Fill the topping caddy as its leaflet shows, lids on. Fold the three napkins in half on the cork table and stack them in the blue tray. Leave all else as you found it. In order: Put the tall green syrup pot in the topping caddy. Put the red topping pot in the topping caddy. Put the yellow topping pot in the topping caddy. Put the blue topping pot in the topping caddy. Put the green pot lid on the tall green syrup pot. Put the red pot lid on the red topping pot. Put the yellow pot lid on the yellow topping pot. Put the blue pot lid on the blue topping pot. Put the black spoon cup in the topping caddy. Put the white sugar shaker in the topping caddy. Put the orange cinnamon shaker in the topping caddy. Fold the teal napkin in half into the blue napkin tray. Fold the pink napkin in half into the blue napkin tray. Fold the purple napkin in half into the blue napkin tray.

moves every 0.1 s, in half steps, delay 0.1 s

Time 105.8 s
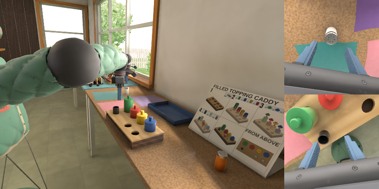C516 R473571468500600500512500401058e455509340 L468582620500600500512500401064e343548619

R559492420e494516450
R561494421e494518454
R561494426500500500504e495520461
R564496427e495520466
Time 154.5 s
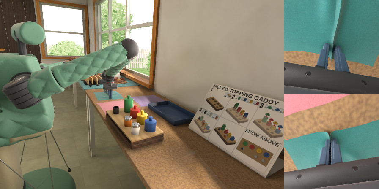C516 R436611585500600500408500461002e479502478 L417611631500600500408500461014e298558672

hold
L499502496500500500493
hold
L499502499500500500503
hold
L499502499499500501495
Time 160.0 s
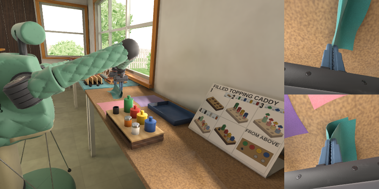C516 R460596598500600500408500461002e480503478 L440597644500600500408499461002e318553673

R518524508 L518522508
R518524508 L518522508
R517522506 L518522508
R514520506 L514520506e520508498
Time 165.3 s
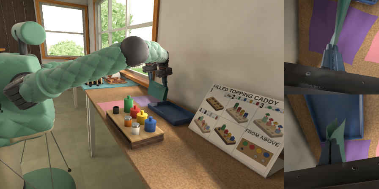C516 R548567530518598509413521455002e487503407 L525567574517598510413520455002e408533628

R552498441e505524479 L549498441500500494500
R550498443502500496500e505524482 L550498443500500494500
R550498443 L550498443502500496500
R548496443502500496500 L548498443502500496500
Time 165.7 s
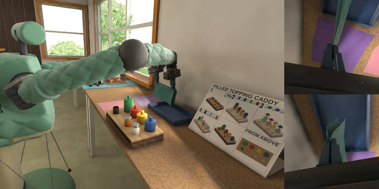C516 R562567515521597511414523455002e487506398 L539567559520597510413522456002e418533615

R545496445 L545498445502500496500
R542498451500500497500 L543500449502500496500
R537504458500500497500 L537504458502500496500e538506435
R528508463500500497500 L528508466
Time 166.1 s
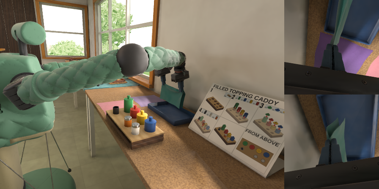C516 R571568505522597512414525456002e487510393 L548568549522597511414524456002e426533602

R523508468 L521508470
R519508474 L518510472
R512508484e508512512 L513508482
R506506489 L508506488
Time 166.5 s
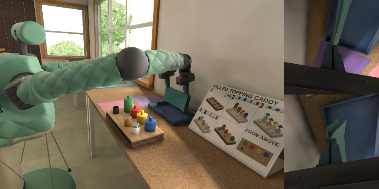C516 R576571498523597512414526456002e486512390 L554571542522597511414525456002e430534595

R502500496 L500500497
hold
hold
L497496500
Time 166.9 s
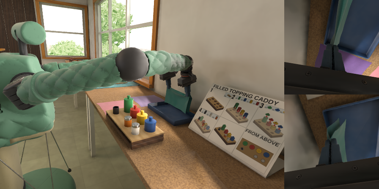C516 R577572497523597512414526456002e486512390 L554572541523597512414525456002e430534595

hold
hold
R496496501 L496496501
R494494505 L496496504
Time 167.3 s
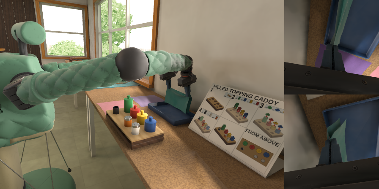C516 R577572497523597512414526456002e486512390 L554572541523597512414525456002e430534595

L496496504
hold
hold
hold
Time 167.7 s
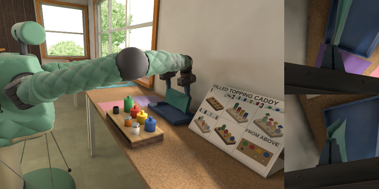C516 R577571498523597512414526456002e486512390 L554572542523597511414525456002e430534595

hold
R503500503 L501500504
R508506506 L508506506
R515510511 L515510508
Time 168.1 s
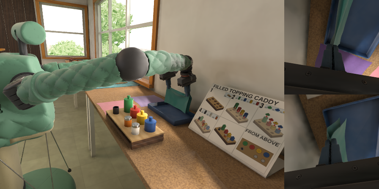C516 R578572498523597512414526456002e487512391 L555573542522597511414525456002e431535594

R521512511 L519512509
R521512511 L519514512
R519512509 L518516511
R512514508 L511514509
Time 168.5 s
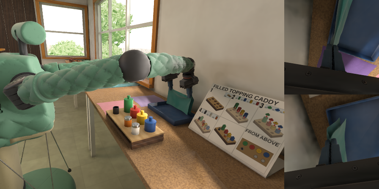C516 R583576500523597512414526456002e489514396 L560576544522597511414525456002e433537591

R507516507 L505514506
R500514503 L499514501
R493514498 L493516498
R483512494 L483512494e506514492
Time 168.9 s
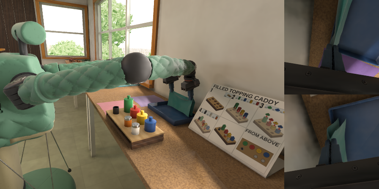C516 R584580501523597512414526456002e490516396 L561580545522597512414525456002e433540591

R475508490 L476508489e503512497
R472502488 L474504489e500510500
R472504488 L472504490e499514501
R474508489503500497500e500508492 L474506489502500496500
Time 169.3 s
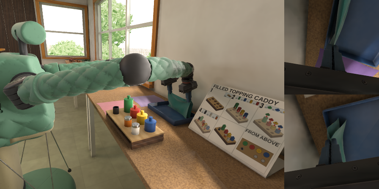C516 R579583498523597512414526456002e488517391 L556583543523597512414526456002e431540596

R476510489503500494500e498506486 L475510488503500494500
R475510488503500492500 L475512490503500492500
R475516490505500490500 L475516490505500490500
R475516490505500490500 L475516490505500490500
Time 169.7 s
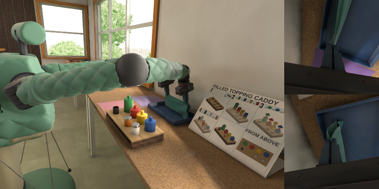C516 R575586496528595514416531456002e486517383 L552586540528595514415531457002e428540601

R476516489505500490500 L476516489505500490500
R478516491505500490500 L478518491503500492500
R478518491505500490500 L478518491503500492500
R479520492505500493500 L479520492503500492500
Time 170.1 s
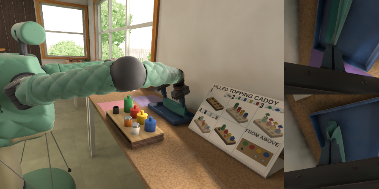C516 R570590494535592518418539458002e484519376 L547590538534592517418539458002e426542605

R479520492505500493500 L479520492505500493500
R479520492503500492500 L479520492505500493500
R481520491503500492500 L479520492503500492500
R479520492503500492500 L479520492503500492500
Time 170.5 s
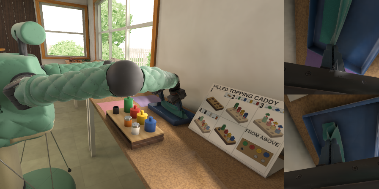C516 R566595492540589520421545459002e482522371 L543595536540589520420545459002e425544608

R479520492506500492500e499514490 L480520494503500492500
R481520491505500493500 L481520491505500493500
R480520494503500492500 L481520491505500493500
R483518494503500492500 L482518492503500492500
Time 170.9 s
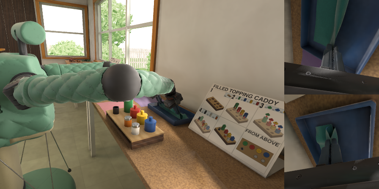C516 R562600490546586523424551461002e480524366 L539600534545586523423551461002e424546610

R483516494503500494500 L485518495502500493500
R485514495502500496500 L486514497503500494500e505508493
R486514494503500494500e503514500 L486512497503500494500
R489512494503500494500 L487510495
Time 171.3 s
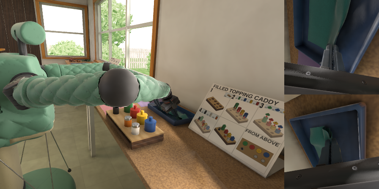C516 R559605488549583525426555462002e479527363 L536605532549583525426555462002e423547611

R489506497 L489508497500500497500
R493506498 L493506498
L497500500501500499500
hold
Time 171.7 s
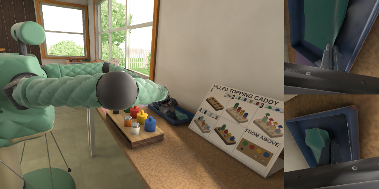C516 R558607487551582526427557462002e479528362 L535607532551582526427557462002e423547611

hold
hold
R500490503 L500490503
R504482504 L504482504
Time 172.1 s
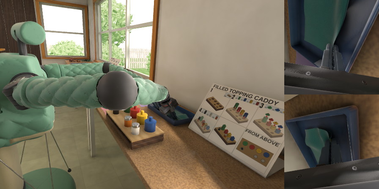C516 R558607487551582526427557462002e479528362 L535607532551582526427557463002e423547611

R507474505 L508476506
R510470507 L510470507
R514466509 L514464509
R515460511 L516460512
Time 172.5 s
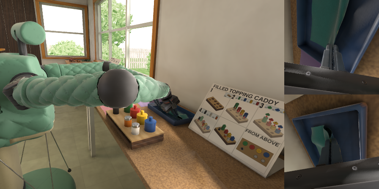C516 R561601489551582526427557462002e479526363 L538601533551582526427557463002e423545611

R515458511 L518458511
R515458511e509486522 L517458509
R515456511500500497500e510484526 L515458511
R515456511 L515458511
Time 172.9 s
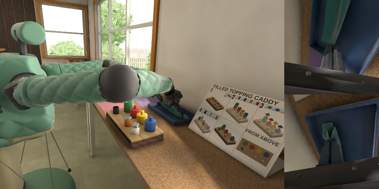C516 R565591491552582526427558463002e480522366 L543591536551582526427557463002e423541610

R515460511 L517460509
R518458511 L517460509
R518458511 L518458511
R516458512 L519456512
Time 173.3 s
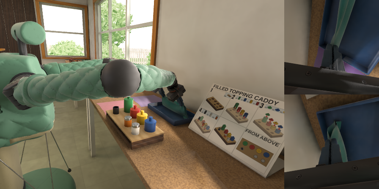C516 R569584493551582526427558462002e480520369 L547584538551582526427557463002e424537608

R518458511 L519460512
R522460512500500500500e513488534 L521464514e511492479
R525466515500500503500 L525466515500500500500e512492475
R526468517497500503500 L529468517499500501500
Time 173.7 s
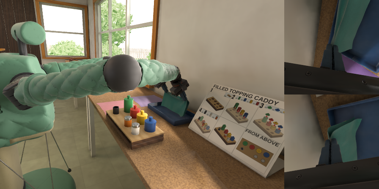C516 R575576496551582526427557462002e481516374 L552576541550582526427557463002e425534605

R530472518497500503500 L530474518497500506500
R533478518498500504500 L532478517497500506500
R535482517497500506500 L533480518498500504500
R533484518497500506500 L533484518498500504500
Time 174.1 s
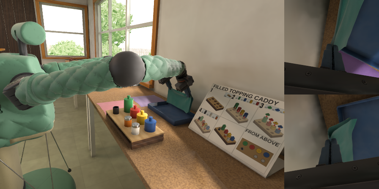C516 R582572500547585524425553461002e485515382 L560572545547585524424553462002e427533600

R532486520498500504500 L535488520497500503500
R533490521497500503500 L535490520497500503500
R533494518e522508556 L533494518
R533496518e520508555 L530498518
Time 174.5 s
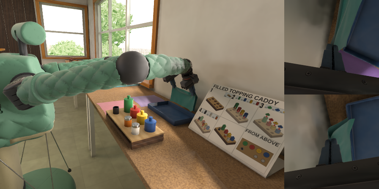C516 R591571504545587523423550460002e488514391 L568571549544587522423550461002e431534594

R528498515 L526500517
R522500515 L522500512
R518498511 L518498511
R510498507 L511498509
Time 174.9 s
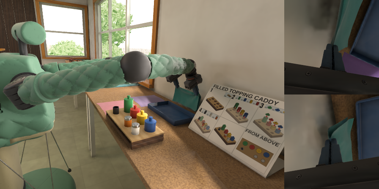C516 R597572508545586523423550460002e490515397 L574572552544587523423550461002e433535590

R503496503
hold
hold
L497496500
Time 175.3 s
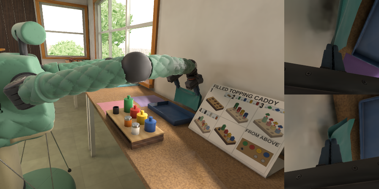C516 R597572508545586523423551460002e490515398 L575572552545587523423550461002e433535590

hold
hold
hold
hold
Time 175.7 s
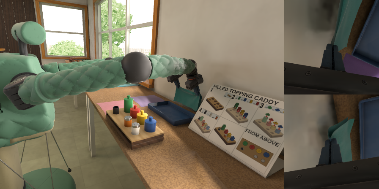C516 R597572508545586523423550460002e490515398 L575572552545587523423550461002e433535589

hold
hold
hold
hold
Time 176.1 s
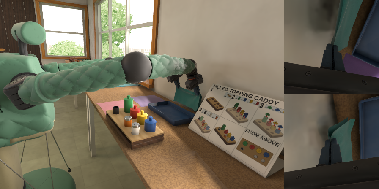C516 R597572508545586523423550460002e490515398 L575572552545587523423550461002e433535589

hold
hold
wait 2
R497502503 L497504500
R499510501 L499512501e509512478
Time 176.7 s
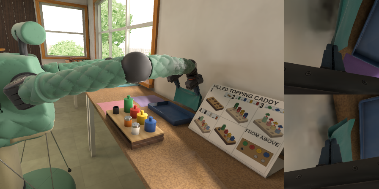C516 R597572508545586523423551460002e490515398 L575572552545587523423550461002e433536589

R499520501 L499520501e512518478
R497524500 L499520501
R496524498 L494524500
R492524497 L489524497
